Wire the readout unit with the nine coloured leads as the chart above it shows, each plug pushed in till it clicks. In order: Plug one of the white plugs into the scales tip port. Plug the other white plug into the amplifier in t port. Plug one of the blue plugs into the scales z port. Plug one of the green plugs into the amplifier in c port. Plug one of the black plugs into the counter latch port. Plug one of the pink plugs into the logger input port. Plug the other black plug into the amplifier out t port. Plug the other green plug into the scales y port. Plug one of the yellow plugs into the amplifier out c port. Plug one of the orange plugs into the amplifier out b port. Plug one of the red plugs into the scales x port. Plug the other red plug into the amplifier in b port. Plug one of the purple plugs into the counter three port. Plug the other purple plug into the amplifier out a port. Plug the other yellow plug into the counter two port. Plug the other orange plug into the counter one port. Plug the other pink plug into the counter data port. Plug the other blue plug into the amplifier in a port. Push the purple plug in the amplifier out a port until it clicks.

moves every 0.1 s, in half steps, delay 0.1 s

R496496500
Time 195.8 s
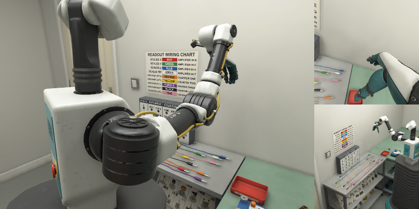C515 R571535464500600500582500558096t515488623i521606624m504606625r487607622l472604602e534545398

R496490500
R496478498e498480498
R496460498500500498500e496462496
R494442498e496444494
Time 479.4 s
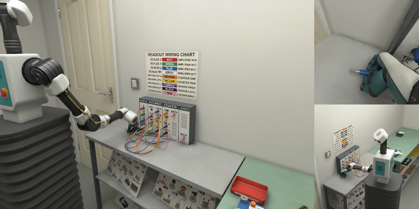C515 R446649587459588524554502584010t517529606i518564607m506544574r490540567l479539560e405592492

Ri500496500
Ri500496501
Rt500497500i500498501
Rt500500499i500497499r500500499l500500499
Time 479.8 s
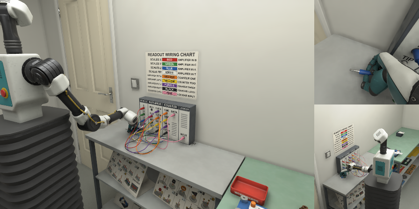C515 R446649587460588524555502584004t517534606i518561607m506544574r490540567l479539560e405592492

Rt501506497i501494497m500500497r500500497l500500497
Rt502510496i502491496l501500497
Rt501509496m500500497r500500497
Rm500500497r500500497l501501497
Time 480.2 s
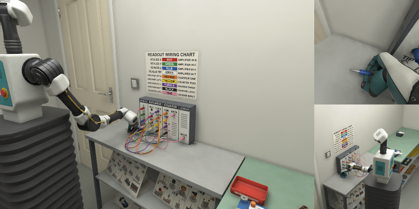C515 R446649587459588524554502584002t518534605i519559607m506544571r490540564l479539558e405592492

R498492498m500500497r500500497
R498482498m500500497r500500497
R500464494500502500500t501507497m500500497r500500497l500500498
R501444486500508498500t500504498i500496498m500500497l500500498
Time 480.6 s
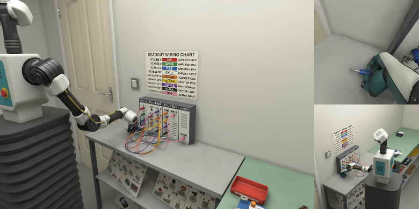C515 R446648587459588524554502584002t518535606i519558607m506544568r490540561l479540555e405592491

R502422474498516496500m500500497r500501497l500500498
R504402462498522494500l500501498
R505386454495528492500t501505498i501495498m500501498
R511372449495532488500t501506497i501494497r499501499
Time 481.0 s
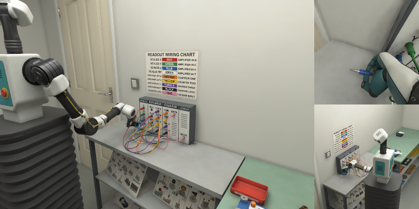C515 R446635582463589526562503578002t517534606i518558607m506544564r491541558l479540552e402595485

R507372447495534490500t501507497i501493497l500501499
R509372447495532490500t501508496i502492496r499501499
R509378449493534492500t501509496i502491496r500501499
R509388451495536492500r500502499
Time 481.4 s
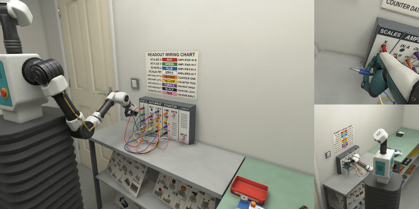C515 R449610572476592531578499562002t518534606i519558607m506545563r490542557l478542551e399597481

R509406455497540490500
R513432459499544488500t501510496
R518458463501548488500
R522480469503552490500
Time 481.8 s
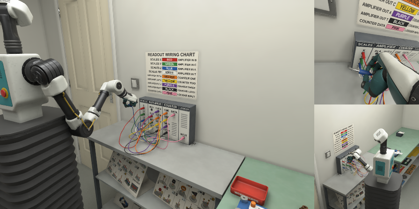C515 R453592563491593535592495538002t518534606i519558608m506545563r490543556l478542551e396597485

R526494474503556492500
R533500482506556496500
R541500487510556501500
R550500491512556505500t501508496i501492496
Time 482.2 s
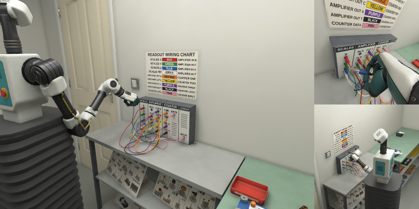C515 R459590557510592538599489501002t518535606i519558608m506545563r490543556l478542551e390597488

R554506495512556507500t500505498i500495498m500500499
R552514501513554509500t500504498i500496498
R547528507512548507500m501500500
R539542514508542503500m500500501r500500501l500500501
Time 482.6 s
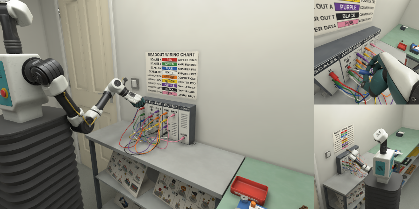C515 R470592556520589540593496463002t518534606i519558608m506545562r490543556l478542551e397594492

R529550520506534502500
R522544525502524502500
R514528523502512500500
R507512512
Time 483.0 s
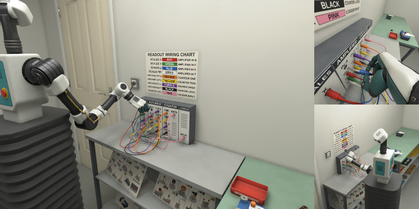C515 R478601560528588538581500441003t518534606i519558608m506545563r490543557l478542552e400591497

Rr500500499
R498496498500500500500
hold
hold
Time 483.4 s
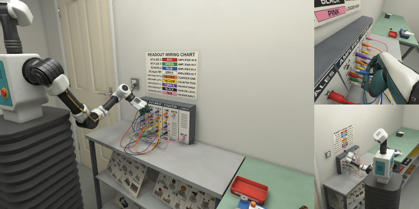C515 R479603561529588538580500440003t518534606i519558608m506545563r490543556l478542552e401590498

hold
hold
hold
R498498504494510502500
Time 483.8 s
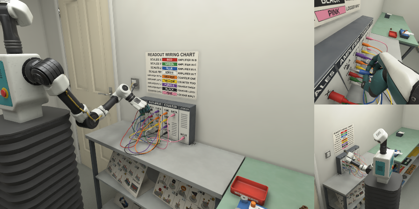C515 R479603562528588538580500440003t518534606i519558608m506545563r490543556l478542552e401590498

R503500508490520507500
R505498512490520507500
R507498512494514504500
R507496512
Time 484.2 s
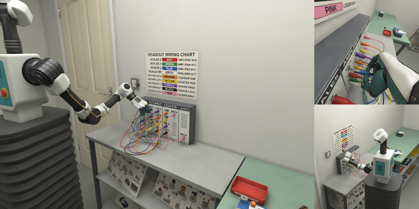C515 R480604563529591530573499432003t518534606i519558608m506545563r490543556l478542552e403586503

R507496510
R505494508t502505498i501494497
R502496506t502506498
Rt501504499i501496498
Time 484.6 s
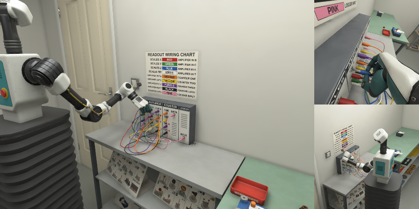C515 R481604565529591529572499430002t517534606i519558608m506545563r490543556l478542552e404584506

hold
hold
hold
hold
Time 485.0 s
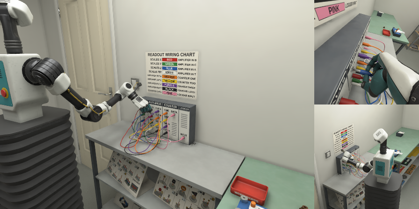C515 R482604565529591529572499430002t517534606i519558608m506545563r490543556l478542552e404583506

R498496496
hold
hold
hold
R500496502498498502500t501507497i501493496m500500501r500499501l501499500
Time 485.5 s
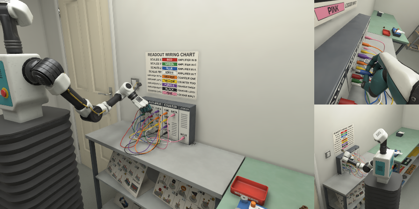C515 R482603565529591529572499430002t517534606i519558608m506545563r490543556l478542552e404584506

R504494506496496502500t501510495i501490494
R505492510498496500500m501500500
R505494510504498498500t502511495m500500499r500501499
R505496510506498496500l500501499
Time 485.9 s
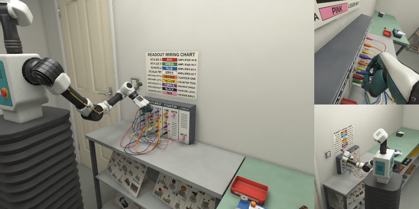C515 R482603566528592528573499432002t516535606i518558608m507545564r490542557l479541552e405582507

R507496512508498495500t503512494i503488493
R507494514508498495500t503515493i503486492
R505494514508498495500t503517491i502484490
R503492516508496493500t504519489i498482487
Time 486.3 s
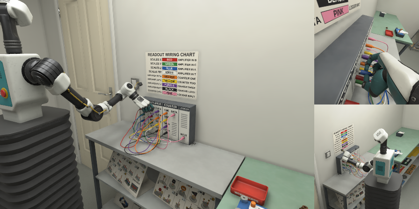C515 R484603568530590533574500433001t515535606i521558608m506545563r490543556l478542551e405583507

R505496516506496494500t506520488i503480486
R509494519t507521487i505479485
R514494525t507520488
R514492523
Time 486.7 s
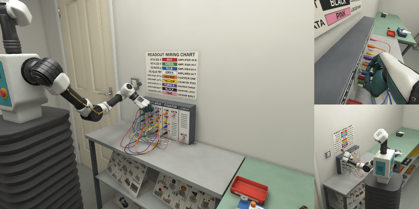C515 R485603569532588535575500434000t514536605i518558608m506545563r490543556l478542551e405583507

hold
hold
hold
R498494500
